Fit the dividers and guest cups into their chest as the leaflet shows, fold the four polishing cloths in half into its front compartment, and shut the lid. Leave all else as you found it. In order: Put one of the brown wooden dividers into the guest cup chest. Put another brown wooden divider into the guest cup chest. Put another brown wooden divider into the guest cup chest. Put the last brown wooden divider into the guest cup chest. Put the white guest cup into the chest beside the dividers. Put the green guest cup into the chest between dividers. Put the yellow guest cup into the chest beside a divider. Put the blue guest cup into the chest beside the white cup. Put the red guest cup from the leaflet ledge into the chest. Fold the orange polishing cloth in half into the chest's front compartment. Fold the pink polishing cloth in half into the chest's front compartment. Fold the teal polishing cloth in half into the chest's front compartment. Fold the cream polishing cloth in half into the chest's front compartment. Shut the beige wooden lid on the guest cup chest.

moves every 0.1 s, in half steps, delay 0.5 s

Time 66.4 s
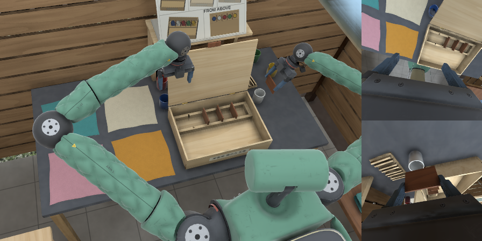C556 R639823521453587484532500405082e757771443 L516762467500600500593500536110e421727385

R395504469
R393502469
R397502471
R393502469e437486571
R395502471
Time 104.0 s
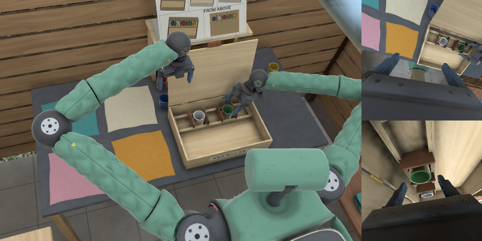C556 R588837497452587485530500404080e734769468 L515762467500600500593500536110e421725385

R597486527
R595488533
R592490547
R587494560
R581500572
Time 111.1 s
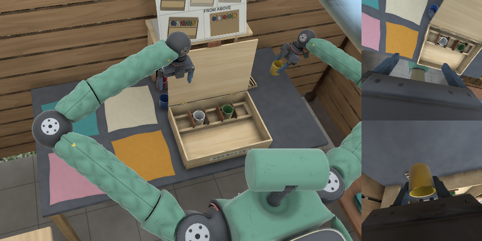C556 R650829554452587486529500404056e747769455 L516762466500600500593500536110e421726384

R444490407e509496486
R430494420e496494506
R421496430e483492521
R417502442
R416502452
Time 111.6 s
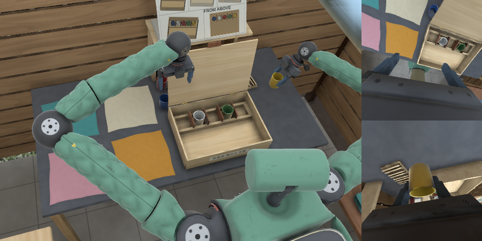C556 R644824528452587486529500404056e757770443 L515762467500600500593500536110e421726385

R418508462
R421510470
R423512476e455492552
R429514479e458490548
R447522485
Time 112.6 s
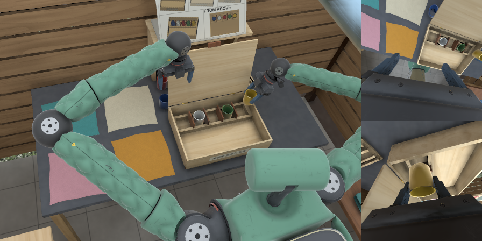C556 R605827503452587485530500405056e744767458 L515762467500600500593500536110e421725385

R500536498
R498534498
R498530498
R500526498
R500524498e494502508
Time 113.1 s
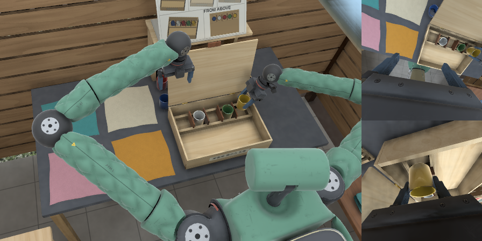C556 R602837502452587485530500405056e742770460 L516762467500600500593500536110e421725385

R500526498e494500510
R498524498
R500522498
R500514498
hold
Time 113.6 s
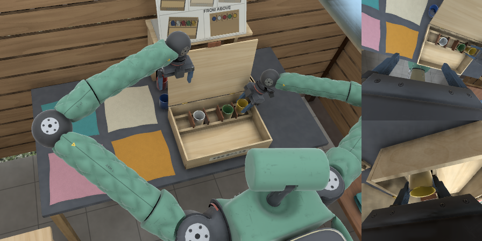C556 R602845502452587485530500405056e741773461 L515762467500600500593500536110e421725385

hold
R498502496500500500524
hold
hold
hold
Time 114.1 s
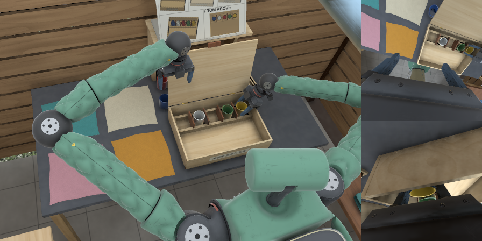C556 R602850502452587485530500405056e741773462 L516762467500600500593500536110e421725385

hold
hold
R502484498 L494508500500496498468
R502468498 L488516501498490498500
R502458498 L482522503496486496500
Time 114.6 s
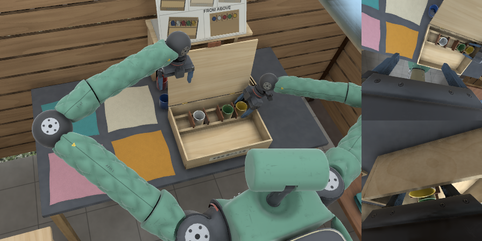C556 R602850502452586485530500405080e741773462 L516762467500600500593500536110e421726385

R502456496 L480528505494482494500
R506456496 L474536509494476494500
R508458494500500498500 L469542513494472492500
R517458489502498496500 L465548514492468492500
R525460481502498494500 L463552514492466490500
R537462474502498492500 L463552514492466490500
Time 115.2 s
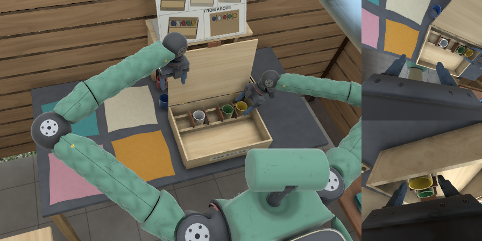C556 R603842502452587485530500405080e742772460 L512767468503600497590499544078e420729384

R548462466502498490500e530484467 L463550514492466490500e487528489
R556462461505498488500 L463550516490466492500
R558462461505496488500 L463550516492466492500
R560464459505496486500 L461554518492466490500
R558464461503496486500 L463552518492466490500
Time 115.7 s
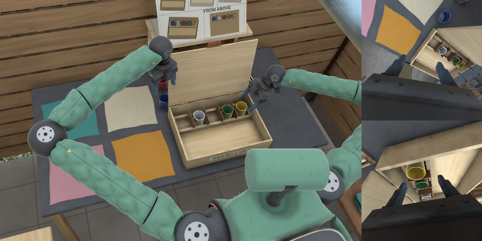C556 R608832499456589486531500405080e747769455 L504779472513599493573496568078e415737381

R558462459503498486500 L465556520491466490500
R556464461505498488500 L471558525492468490500e494528500
R552468464505498488500 L474564531492470490500e498532508
R546472470502498490500 L482566535494472490500e501534516
R531480477500498492500 L492568540496478490500e505538524
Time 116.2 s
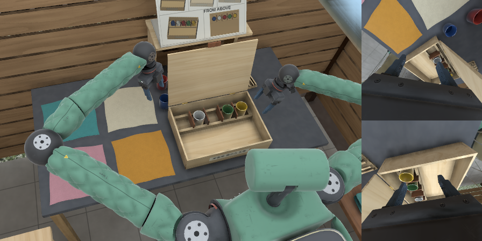C556 R624822489466593488533500406080e757768443 L494792477524597490548497588078e412745378

R521488483500498494500 L502564542496482490500e510534533
R511494489 L510564547498486492500e514536539
L516562547500490492500e518534543
L516560545500492492500e518534541
L516562547498492492500e522534545
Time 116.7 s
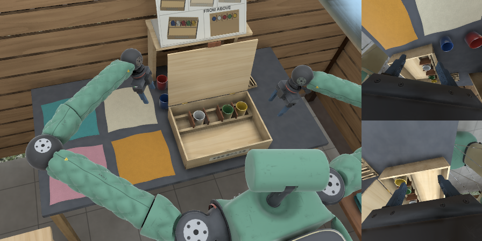C556 R636814481475596491535500406080e763768432 L489808486535593492524499597078e411754379

L516560547500492492500
L518560545500492492500
L514554541500492492500
L512544535500494492500
L509534524500496494500
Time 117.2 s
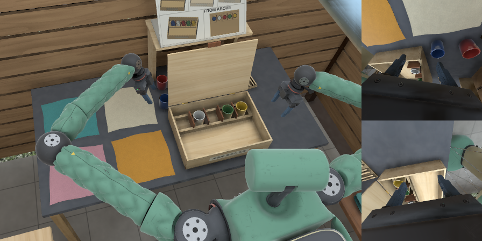C556 R638813480476597491535500406080e764769431 L493824499543590493515500599078e415762389

L507526516500496498500
L504514508
hold
hold
hold
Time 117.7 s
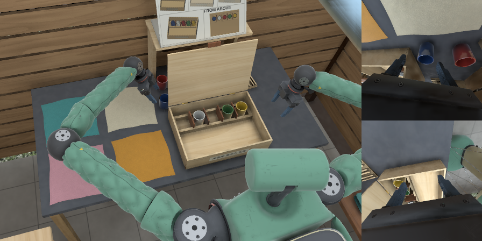C556 R638813480476597490535500406080e764769431 L497837509549587495509500600078e419771397

L498500498
hold
L498500498
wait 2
L504508496
L512518497
L518524499
L518524499500500498500e509506514
L518522499e509508512
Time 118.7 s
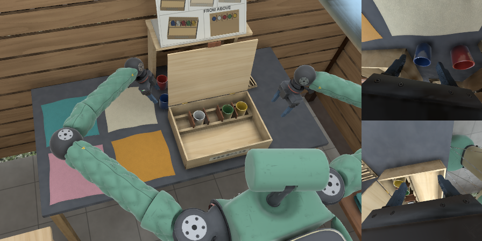C556 R638813480476597490535500406080e764769431 L497839511549587496508500600078e420772398

L518522499
L520522497
L518524497
L518522499
L516522499
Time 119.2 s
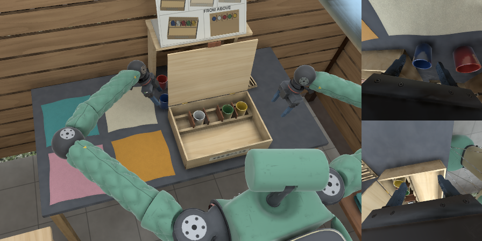C556 R638813480476597490535499406080e764769431 L501844511550587496508500600078e421774400

L516522499
L514518499
L510512498
hold
hold
